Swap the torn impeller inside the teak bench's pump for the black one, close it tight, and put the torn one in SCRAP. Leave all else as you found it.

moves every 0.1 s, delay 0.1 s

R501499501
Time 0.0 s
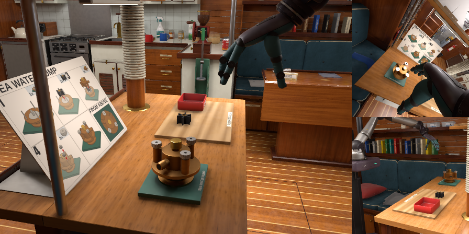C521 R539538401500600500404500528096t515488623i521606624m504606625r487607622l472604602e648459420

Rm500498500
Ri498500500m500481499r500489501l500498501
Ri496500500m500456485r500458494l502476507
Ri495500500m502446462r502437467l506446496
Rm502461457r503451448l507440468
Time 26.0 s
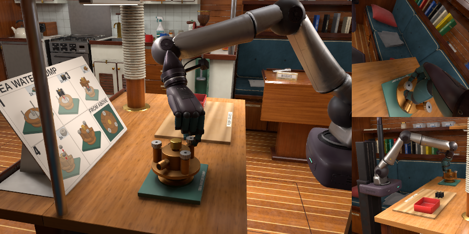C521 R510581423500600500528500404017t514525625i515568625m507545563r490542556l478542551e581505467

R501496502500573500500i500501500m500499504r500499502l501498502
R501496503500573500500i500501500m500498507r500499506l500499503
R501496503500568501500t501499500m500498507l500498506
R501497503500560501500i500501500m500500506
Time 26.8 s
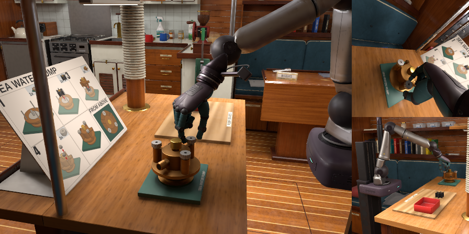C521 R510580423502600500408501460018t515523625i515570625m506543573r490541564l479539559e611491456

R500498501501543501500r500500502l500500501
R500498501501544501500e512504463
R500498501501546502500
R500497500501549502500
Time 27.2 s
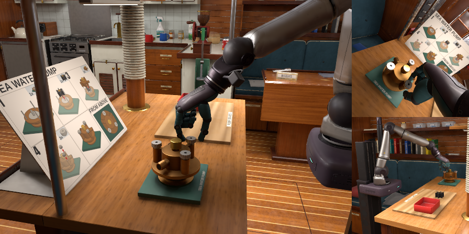C521 R510580423502600499401502511018t515524625i515570625m506543574r490541566l478539559e615491445

R500497500501557501500
R500497501501565501500
R500499501501571501500
R501500500502573501500
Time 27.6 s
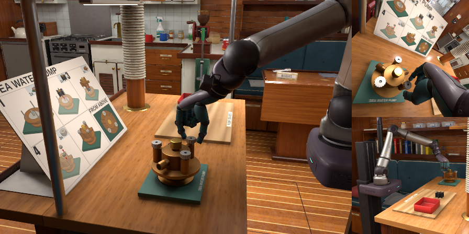C521 R510580423501600498432502574018t515524625i515570625m506543574r490541566l478539560e612498427

R501502500501573500500
R501502499501568500500t500508500i500494500
R501501500501548500500t500513500i500489500
R501500500501527499500i501489500
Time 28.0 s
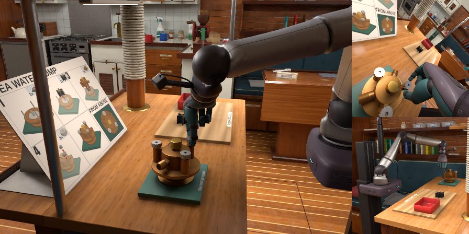C521 R510581423500600500504500600011t514529625i515566626m506543574r490541566l478539560e597513414

Rt501503499i500497499
Rt502509496i501492496m500500497r500500497l501500498
Rt503515494i502487494
Rt502510497i501492498m500500497r500500497l501500497
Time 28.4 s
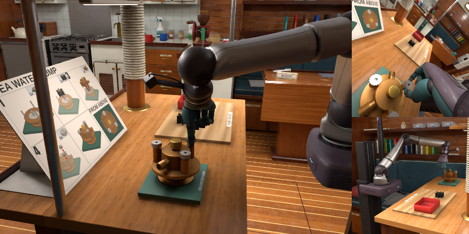C521 R510581423501600500513500599009t514530624i515564625m506543571r490541563l479539558e595515413

Rt502505499i501496499m500500497r500500497
R501498501500495501500t502507498i501494498m500500497l500500498
R500498502500474501500t502509498i501491498m500500497r500500497l500500498
R500498502499451501500t502511497i501490497m500500497l500501498
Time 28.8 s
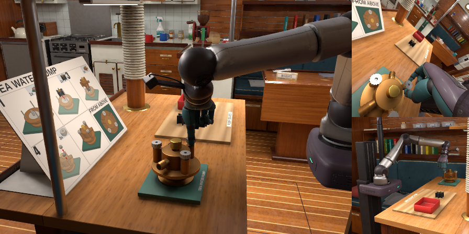C521 R510581423500600500505500600010t514530624i515565625m506544568r490540561l479539555e597513413

R501498502500434500500t502509498i501492498m500500497r500501497l501501498
R502499501500429500500t501511497i501492498m500500497l500501498
R502499501500427501500t500513496i502491497m500500497r500501498l500501498
R502499501500429501500t499514496i502490497m500501498r500501498l500501498
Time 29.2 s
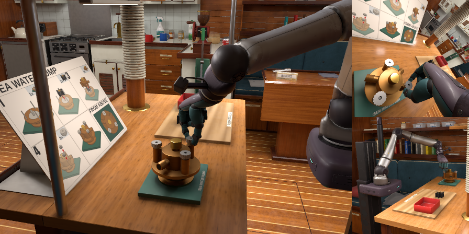C521 R510581423501600499432501573009t517530624i515563625m506544564r490541558l479541553e611499427

R502499501500436501500t499514496i502489497
R501499501500444501500t499515495i502487496m500501499r499501499
R501499501499449501500
R501499501499453501500
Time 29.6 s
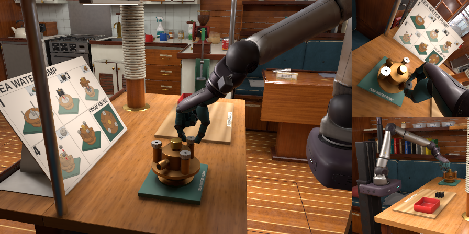C521 R510581423501600500400501503009t517531624i516564625m506545563r490542556l478542551e615492445

R501499501499456501500
R501499501499458501500t499513496i502486496r500501499
R501499501499458500500
R501499501499456500500
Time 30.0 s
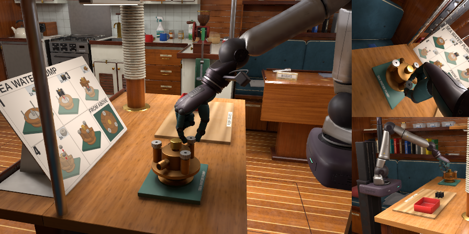C521 R510581423500600501408501460009t517531624i516564625m506545563r490543556l478542551e611491456

R501499500499454500500
R501499500499448500500
R501499500499440499500e455517520
R501499500498432499500
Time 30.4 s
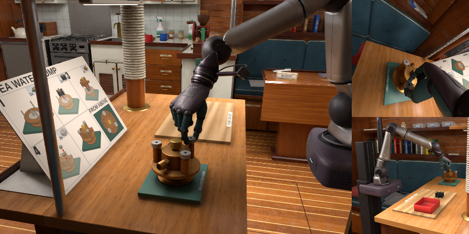C521 R510581423500600502446501416009t516531624i516564625m506545563r490543556l478542551e601494464

R501499500498428499500
R501499500498427499500
R502499500499427499500t499514496
R502499500499439499500t499507498i501493498
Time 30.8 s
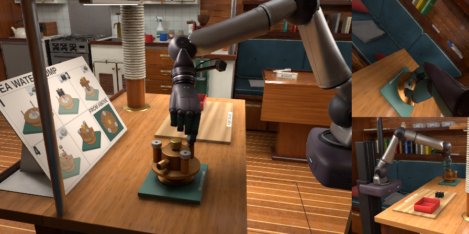C521 R509580423499600500538501408009t516530624i516564625m506545563r490543556l478542551e581505469

R502499501500460499500t500501500i500501500
R502499501500494499500t500498500i500502500e493506495
R502499501500529499500t500496500i500504500
R502498501500555499500
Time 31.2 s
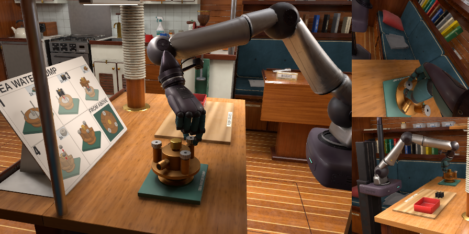C521 R509581423500600500548500412013t516527624i516566625m506545563r490543556l478542551e576509468

R501497502500568500500i500501500
R501496502499573500500
R501496501499574500500t500499500i500501500m500499505r500499502l500499503
R502496502499569500500t499498500m500498507r500498506
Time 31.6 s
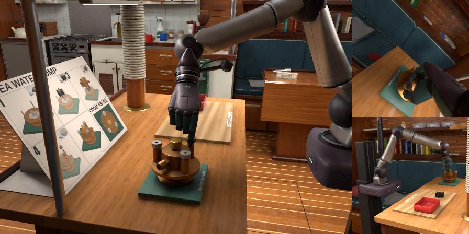C521 R510580423501600500458501409016t516525624i516568625m506544566r490542557l478541553e595496467

R502497502500561501500m500498507r500499504l501497504
R501497501500554501500i499501500m500500503r500497504l501499505
R501498501500549501500m500500502r500498504l500500503
R501498500500546501500m500500502l500500503
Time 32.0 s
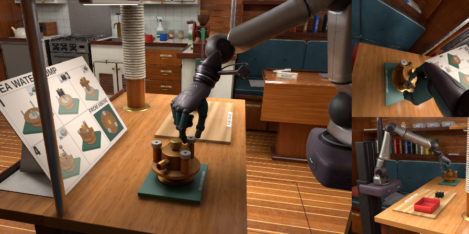C521 R510580423501600500416501446017t515524624i515570625m506543570r490539563l478539557e609491459

R501499500500543501500
R501498499500543501500m500500502r500501502
R501498500500544501500l501500501e511502465
R501498500500546501500m500501502
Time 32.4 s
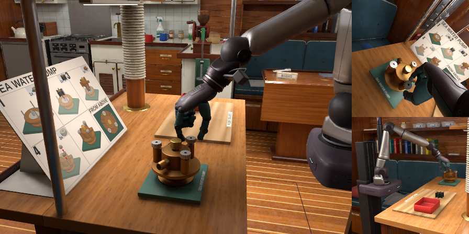C521 R510580423501600499400501495017t515524624i515570625m506542572r490540565l479539559e614491450

R501498500501548501500
R500498501501555500500
R500499501501563500500
R500500501501570500500
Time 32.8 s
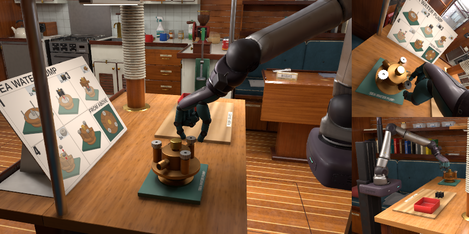C521 R510579424501600498422502562018t515524624i515570625m506543574r490540566l479539560e613494436

R501501499502573500500
R502502499502574500500
R502503499501571500500t500504500i500497500
R502502500501553499500t500511500i501490500
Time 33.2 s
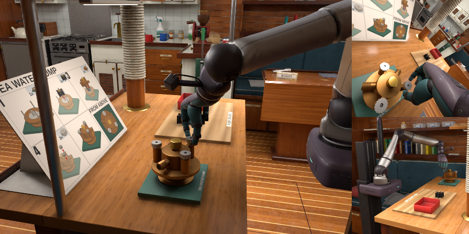C521 R510580423499600499486501599017t515525624i515569625m506543574r490540566l479539560e601508418

Rt500511500i501489500
R502499501500491499500t500502500i500496500
R502499501500459500500t501504498i500497498m500500499r500500499l500500499
R502499501500437500500t502511496i502492497m500500497r500500497l500500497
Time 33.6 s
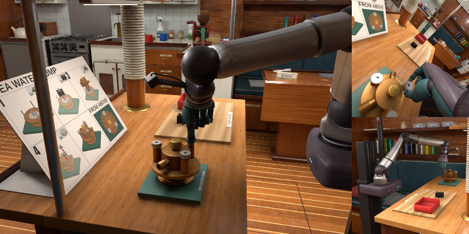C521 R510580423500600499492501600010t515528625i515564625m506543574r490540566l479539559e599509417

R501499501500429500500t501515495i502489496
R501499501500427501500t500514496m500500497r500500497l501500497
R501499501500428501500t500515496i502487496m500500497r500500497
R501499500500434502500i502487496m500500497l501501498
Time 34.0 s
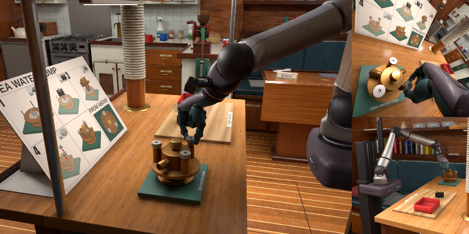C521 R510580423501600499420501560009t516530624i516563625m506543570r490540562l479539556e612496433

R501499500500442501500m500500497r500500497l500500498
R501499500500449501500t499514496m500500497l500500498
R501499501499453501500i502486496m500500497r500501497l500500498
R501499501499457501500
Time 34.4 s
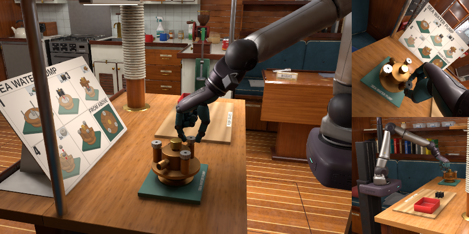C521 R510580423501600500400501500008t515531624i516564625m507544566r490540558l479540553e614491448

R501499501499459501500m500501498l500501498
R501499501500459500500
R501499501499456500500t501513496i502485495m500501498r500501499l500501499
R501499501499454500500
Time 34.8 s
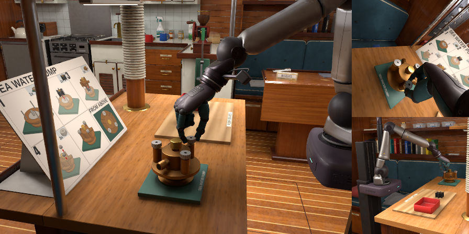C521 R510580423501600501416501446009t515531624i515565625m507545563r490541557l478541551e610491458

R501499500498450500500
R501499500499443500500r499501499l500501500e459515521
R501499500498434500500
R501499500498429500500
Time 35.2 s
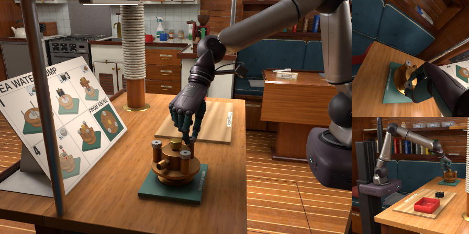C521 R510580423500600501459501409009t515531624i515564625m507545563r490542556l478542551e598495466

R501499500498427499500
R501499500499428499500
R501499500500434499500t501509498i501491498r500501500
R501499501500454500500t500502500i500498500r500501500
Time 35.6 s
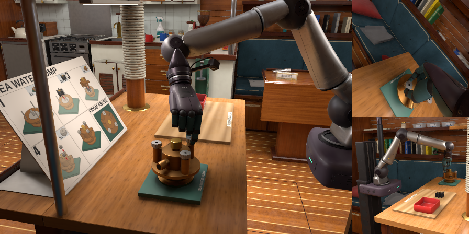C521 R509580423500600500542500409009t515530624i515564625m507545563r490542556l478542551e577508470

R502499501500476500500t500499500i500502500r500499500
Rt499497500i500504500r500499500
hold
hold
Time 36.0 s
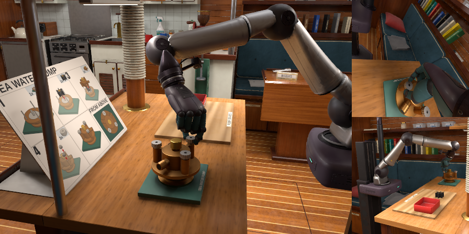C521 R510580423500600500560500420015t514527624i515568625m507545562r490542556l478542551e573512469

Rt500498500m500499502r500500502l500499501
R501500501500500500500t500498500i500501500m500499506r500500504l501498503
R501500501500507500500r500499503l501498506
R501500501500529500500t501498500i500501500m500500506r500499506l500500504e521482503
R501498501500553500500i500501500m500500502l500500502
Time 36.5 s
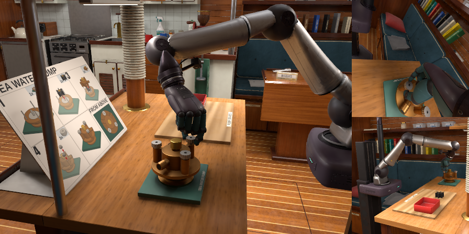C521 R510581423500600500557500418017t514525624i515569625m507544568r490541560l478540556e574510469

R501496501500569500500m500500502r500500504l500500502
R501495501500574500500m500500502r500500502
R501496502500575501500r500500502
R502496502500573501500m500500502l501500501
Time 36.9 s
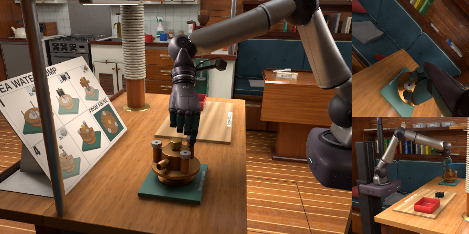C521 R509580423501600501483501401018t515524624i515570625m507543571r490540565l478540558e594497468

R502496502499564501500m500500502
R501496501499555502500m500500502
R501498501500548501500l500499501
R501499500500545501500
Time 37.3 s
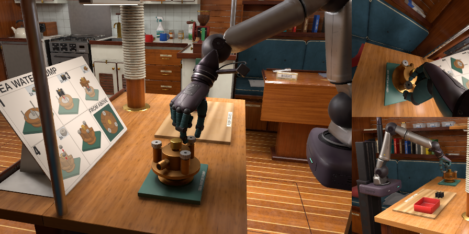C521 R510579423501600500420501439018t515524624i515570625m507543573r490540566l479540559e609491460

R502500500500543501500
R501500500500541501500
R501500500501541501500
R501500500501544501500
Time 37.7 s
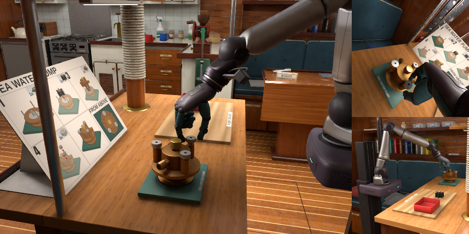C521 R510580423501600499401501486018t515524624i515570625m507543574r490540566l478539560e614491452

R501500500501548501500e503507458
R500499500501546501500t500508500i500493500
R500499501501533501500t500512500i501489500
R501498501501513501500t500511500i501489500
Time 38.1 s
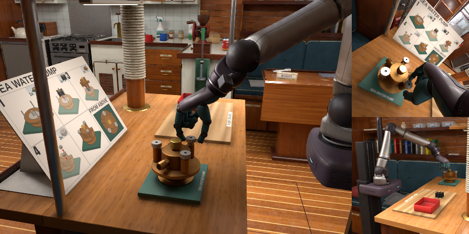C521 R510580423500600499409501542010t515529624i515565626m507543574r490540566l478539560e614493439

R501499501501486500500t500501499i500497499r500500499
R501500501500465500500t501507497i501493497m500500498r500500497l501501498
R501500501500454500500t502512495i502488495m500500497
R501499501500453501500t501512496m500500497r500500497l501500497
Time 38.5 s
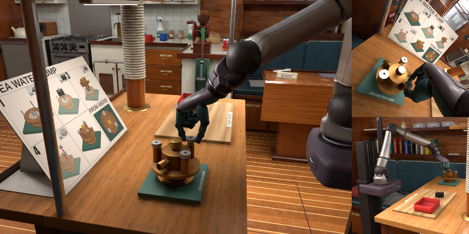C521 R510581423501600500403501522009t516530624i515564625m507543573r490540564l479539558e614491446

R501498500500456501500t500513496i502486496m500500497r500500497l501500498
R501498500500458501500t499512497m500500497r500500497l500500498
R501498500499458501500m500500497r500500497l500500498
R501498501499458501500m500500497r500500497l500500498
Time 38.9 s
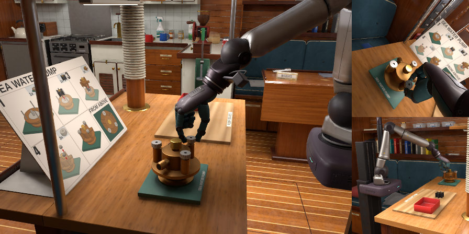C521 R510581423501600501404501471008t516531624i515564625m507544569r490540561l479540555e611490456

R501498501499457501500
R501499500499451500500m500500497r500501497l500501498
R501499500499442500500
R500499500499433500500e448523522
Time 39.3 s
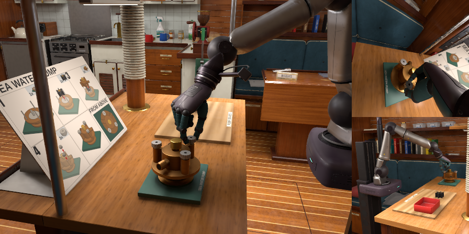C521 R510580423500600501433501426008t515531624i515564625m507544565r490541558l478540553e602493465

R500498500498429500500t502512497m500501498r500501499l500501499
R501499500499428500500
R502499500499428499500
R502499501500438499500t501514496r499501499l500501499
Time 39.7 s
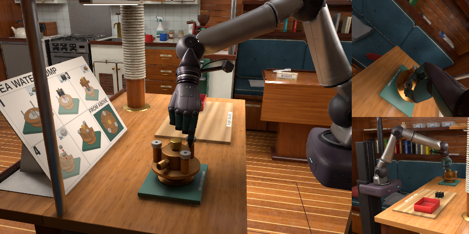C521 R509580423499600500509500400009t515530624i515563625m507545563r490542556l478541552e583504471

R501499501500453499500
R501499501500471499500
hold
hold
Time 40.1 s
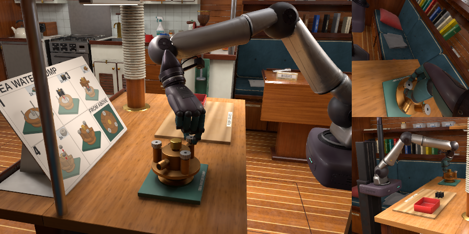C521 R509580423500600500559500419009t515530624i515563625m507545563r490543556l478542551e572512469

hold
R502498501
R502488501500501500500
R502477502500504500500
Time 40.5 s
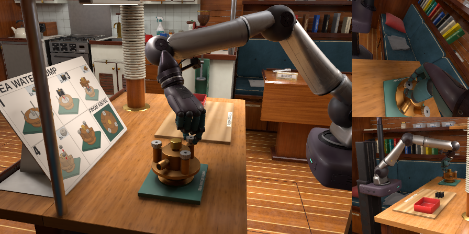C521 R510580423500600500560500420009t515530624i515563625m507545563r490543556l478542551e572512469

R502470509500514500500
R503472518500525500500
R504480532500535500500
R505491542500540500500
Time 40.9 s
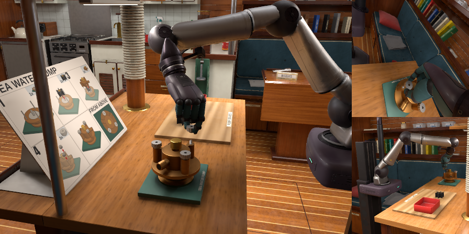C521 R510571426500600500544500410009t515530624i515563625m507545563r490543556l478542551e580506472

R505504546500543500500
R505515545500544500500
R505526538500544501500e538480500
R504535531500544501500
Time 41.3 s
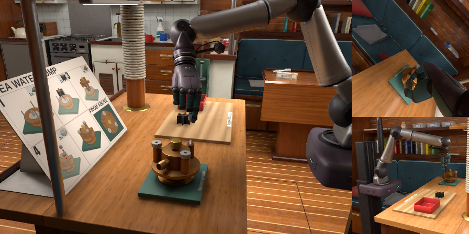C521 R512574443501600500488500401009t515530624i515563625m507545563r490543556l478542551e595497476

R504542523500544501500
R503545517500543500500
R502545512501533500500
R502543507501521501500
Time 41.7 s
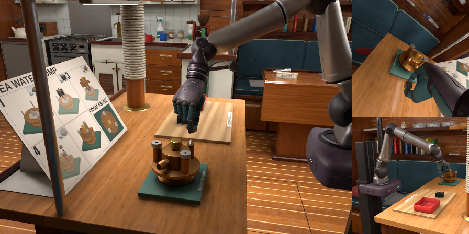C521 R512587449501600499446500416009t515530624i515563625m507545563r490543556l478542551e602494474

R501537503501509501500
R502529501t503514496i502488497r500501500
R501516500
hold
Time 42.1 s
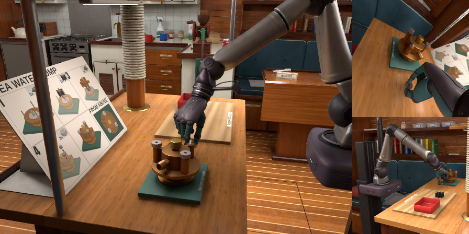C521 R513600450500600500436500424009t516530624i516564625m507545563r490543556l478542551e598496475

R501501500
hold
hold
R501503501t500513496i502486495
R501507501
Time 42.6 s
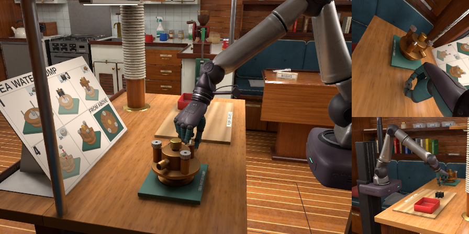C521 R513601450500600500436500423009t517531624i516564626m507545563r490543556l478542551e598496476

R501510501
R501510500t500510497i501490497
R501507500t500503499i500497499
Rt500499500i500501500
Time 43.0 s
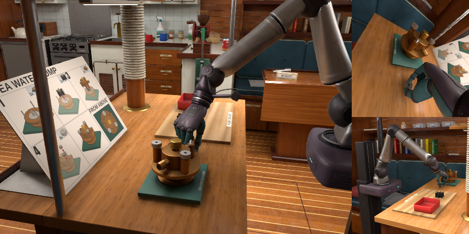C521 R513605450500600500436500423009t516530624i515564625m507545563r490543556l478542551e596497477

Rt500497500i500503500
Rt500495500i500505500
Rt500492500i500508500m500499505r500498504l501498503
Ri500509500m500498507r500499503l501497504
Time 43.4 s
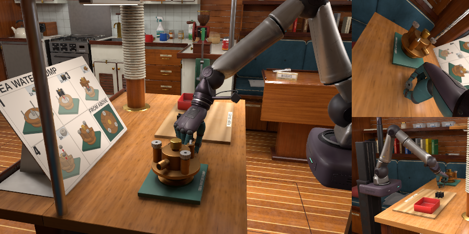C521 R513605450500600500436500423017t516524624i515569625m507544564r490543557l478542552e596497477

Rt499497500i500507500m499499507r500498506l500499503
Ri500504500m499500506r500500504l500500502
Rr500500504l500500502
Rt500503500i500499500m500501503r500499504l501499505
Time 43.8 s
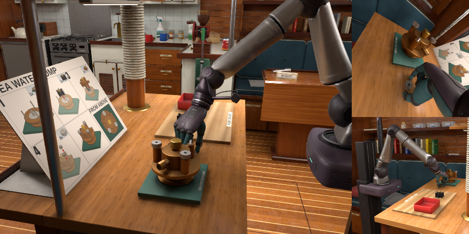C521 R513605450500600500436500423023t515521624i515576625m506543572r490541562l478540555e596497477

Rt500508499i500493500m500501500r500499502l501499503
Rt501513497i501487498m500500497r500500497l501500499
Rt501512497i502487497r500500497
R501497501t499492501i499503501m500500502r500500502l500500502
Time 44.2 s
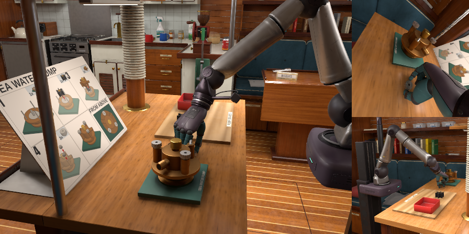C521 R513605450500600500436500423010t516531623i516567624m506544571r490541563l479539557e596497477

R501484500500501500500t499488502i499507502m500500502r500500502l500500502
R501469500500504500500t499488502i498508502m500500502r500500502l500500502
R501459499500516500500t500496501i500502500m500500501r500500501l500500501
R501457499500529500500t500501500i500499500
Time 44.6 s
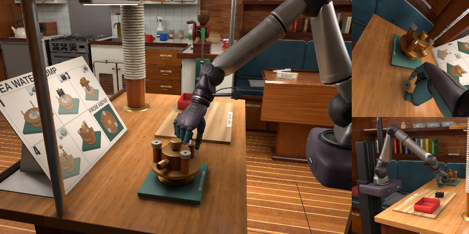C521 R512599450500600500434500425024t515519625i515574626m506543573r490540565l478539559e601494474

R501460497500537500500m500500501r500500501
R501462495500539500500i500499500
R500465492500537500500
R500467490500536500500
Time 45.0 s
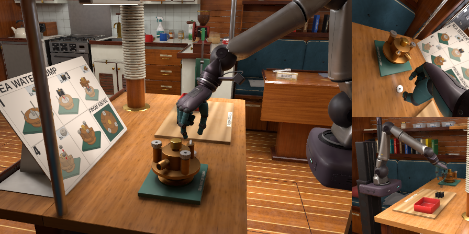C521 R513586449501600500409501458022t515521624i515572626m506543574r490540566l478539560e614490464

R499470488500534501500t500501500i500499500
R499473486500533501500
R498475483500533501500
R498478479500535500500
